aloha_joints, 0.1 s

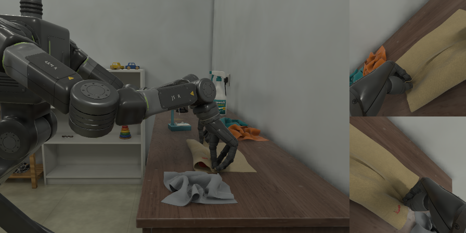R joints 62 29 -61 77 45 -77 40, 591 -180 818, -22 0 -98, 98 -1 -22, 0, tips 12 41 125, 19 48 125, 3 50 126, -13 47 121, -28 49 110. L joints 53 9 -42 73 23 -87 35, 589 78 818, -21 0 -98, -98 1 21, 0, tips 15 -42 125, 21 -54 127, 3 -48 126, -13 -47 122, -27 -49 110. Torso joints 277. Base. Camera 429 -964 1108, 5 98 -18, 100 -4 1
[0.931, 0.161, -0.732, 1.268, 0.408, -1.515, 0.613, 0.00, 0.015, -0.042, 0.125, 0.021, -0.054, 0.127, 0.003, -0.048, 0.126, -0.013, -0.047, 0.122, -0.027, -0.049, 0.110, 1.090, 0.514, -1.060, 1.336, 0.794, -1.336, 0.702, 0.00, 0.012, 0.041, 0.125, 0.019, 0.048, 0.125, 0.003, 0.050, 0.126, -0.013, 0.047, 0.121, -0.028, 0.049, 0.110, 0.277, 0.000, 0.000, 0.000]

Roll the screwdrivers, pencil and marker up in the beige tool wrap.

[0.925, 0.168, -0.730, 1.286, 0.410, -1.523, 0.616, 0.00, 0.017, -0.064, 0.116, 0.020, -0.040, 0.120, 0.004, -0.041, 0.122, -0.013, -0.048, 0.122, -0.027, -0.049, 0.110, 1.092, 0.512, -1.055, 1.326, 0.808, -1.347, 0.700, 0.00, 0.017, 0.064, 0.116, 0.020, 0.037, 0.120, 0.004, 0.042, 0.122, -0.013, 0.047, 0.121, -0.028, 0.049, 0.110, 0.277, 0.000, 0.000, 0.000]
